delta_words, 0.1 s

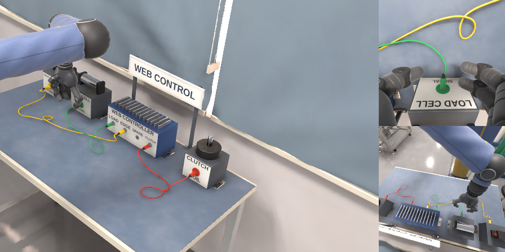R -383 1016 1726, 5 99 12, -76 -4 65, 61, tips 0 -43 169, 15 41 169, -15 40 169. Camera 1925, 7 52 85, 99 -13 0

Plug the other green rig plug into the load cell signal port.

R left 18 up 27 near 35 tipaway 9 tipright 3 close 1t500501499i500500500m500500500
